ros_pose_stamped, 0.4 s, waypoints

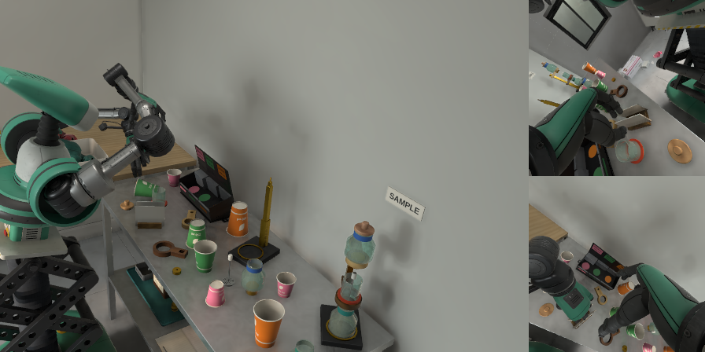R 424 70 1141, 0 0 -100, 100 0 0, 96, tips 15 -12 123, 23 106 124, 6 106 125, -10 41 66, -21 39 60. L 402 109 938, 10 -10 -99, 24 97 -7, 24, tips 15 -28 124, 23 -66 125, 6 -66 125, -10 -40 66, -22 -39 59. Base. Camera -205 -1459 1795, 55 70 -45, 81 -57 10
right_pose: {position: {x: 0.4245, y: 0.0704, z: 1.1409}, orientation: {x: 0.707, y: 0.707, z: 0.001, w: 0.001}}
right_gripper: {position: 0.0960}
right_thumb: {thumb_x: 0.0150, thumb_y: -0.0123, thumb_z: 0.1230}
right_index: {index_x: 0.0232, index_y: 0.1055, index_z: 0.1243}
right_middle: {middle_x: 0.0061, middle_y: 0.1063, middle_z: 0.1253}
right_ring: {ring_x: -0.0097, ring_y: 0.0405, ring_z: 0.0663}
right_little: {little_x: -0.0211, little_y: 0.0391, little_z: 0.0598}
left_pose: {position: {x: 0.4018, y: 0.1087, z: 0.9377}, orientation: {x: 0.120, y: 0.990, z: -0.043, w: 0.057}}
left_gripper: {position: 0.0236}
left_thumb: {thumb_x: 0.0152, thumb_y: -0.0275, thumb_z: 0.1242}
left_index: {index_x: 0.0233, index_y: -0.0663, index_z: 0.1254}
left_middle: {middle_x: 0.0064, middle_y: -0.0659, middle_z: 0.1251}
left_ring: {ring_x: -0.0100, ring_y: -0.0401, ring_z: 0.0659}
left_little: {little_x: -0.0215, little_y: -0.0392, little_z: 0.0594}
base: {forward: 0.0000, left: 0.0000, turn_left: 0.000}

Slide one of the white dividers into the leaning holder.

right_pose: {position: {x: 0.4246, y: 0.0704, z: 1.1408}, orientation: {x: 0.707, y: 0.707, z: 0.001, w: 0.000}}
right_thumb: {thumb_x: 0.0149, thumb_y: -0.0120, thumb_z: 0.1231}
right_index: {index_x: 0.0231, index_y: 0.1056, index_z: 0.1243}
right_middle: {middle_x: 0.0059, middle_y: 0.1063, middle_z: 0.1253}
right_ring: {ring_x: -0.0098, ring_y: 0.0407, ring_z: 0.0662}
right_little: {little_x: -0.0206, little_y: 0.0391, little_z: 0.0592}
left_pose: {position: {x: 0.4171, y: 0.0575, z: 0.8779}, orientation: {x: 0.235, y: 0.969, z: -0.044, w: 0.066}}
left_thumb: {thumb_x: 0.0147, thumb_y: -0.0274, thumb_z: 0.1239}
left_index: {index_x: 0.0233, index_y: -0.0665, index_z: 0.1255}
left_middle: {middle_x: 0.0064, middle_y: -0.0661, middle_z: 0.1252}
left_ring: {ring_x: -0.0101, ring_y: -0.0402, ring_z: 0.0652}
left_little: {little_x: -0.0212, little_y: -0.0392, little_z: 0.0594}
base: {forward: 0.0000, left: 0.0001, turn_left: 0.000}
